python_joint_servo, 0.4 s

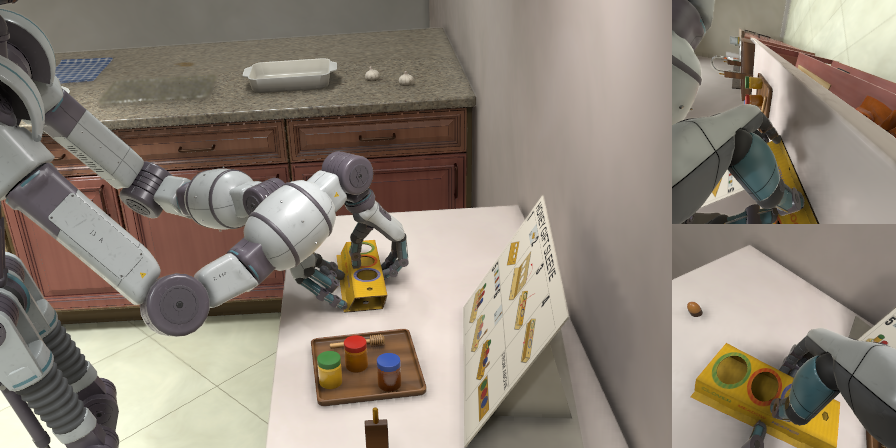R joints 45 19 -26 88 24 -94 38, 737 -158 904, -29 15 -95, 93 -19 -31, 44, tips 22 26 153, 30 91 155, 6 91 155. L joints 41 13 -54 97 35 -50 -65, 651 -191 880, 71 -12 -69, 23 97 6, 62, tips 23 -3 153, 19 -117 154, 8 -54 93. Torso joints 556. Camera 331 -1685 1815, 19 87 -45, 97 -25 -7
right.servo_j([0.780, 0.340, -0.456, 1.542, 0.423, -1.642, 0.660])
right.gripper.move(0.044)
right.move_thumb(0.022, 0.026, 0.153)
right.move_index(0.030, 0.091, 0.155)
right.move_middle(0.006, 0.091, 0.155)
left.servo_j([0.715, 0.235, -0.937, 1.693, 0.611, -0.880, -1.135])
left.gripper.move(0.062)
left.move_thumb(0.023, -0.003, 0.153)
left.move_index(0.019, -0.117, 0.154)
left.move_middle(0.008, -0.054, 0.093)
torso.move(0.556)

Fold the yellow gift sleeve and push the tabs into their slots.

right.servo_j([0.806, 0.327, -0.446, 1.499, 0.465, -1.702, 0.648])
right.gripper.move(0.029)
right.move_thumb(0.022, 0.034, 0.151)
right.move_index(0.030, 0.083, 0.154)
right.move_middle(0.006, 0.087, 0.154)
left.servo_j([0.751, 0.231, -0.961, 1.664, 0.649, -0.910, -1.171])
left.gripper.move(0.042)
left.move_thumb(0.022, -0.020, 0.153)
left.move_index(0.022, -0.099, 0.155)
left.move_middle(0.008, -0.054, 0.089)
torso.move(0.555)
